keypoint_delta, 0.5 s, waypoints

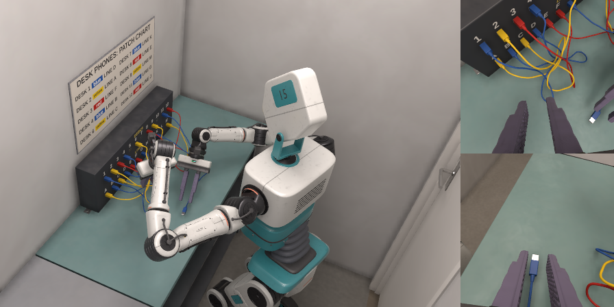R -11 1409 1301, -15 73 -67, -98 0 22, 28. L -150 1258 1230, -23 91 34, 82 0 57, 28. Camera 1472, 8 66 75, 99 -12 0

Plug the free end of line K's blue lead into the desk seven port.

R502545495498500500498500500 L500500500
